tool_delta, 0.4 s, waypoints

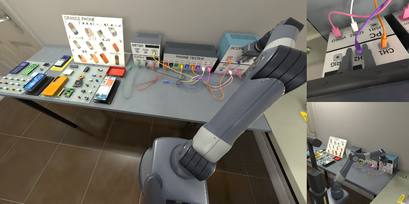R 547 397 561, 6 90 42, -99 0 14, 23. Base. Camera 1355, 0 84 54, 100 0 0

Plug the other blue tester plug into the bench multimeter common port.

R530538464494500487506 B500500500
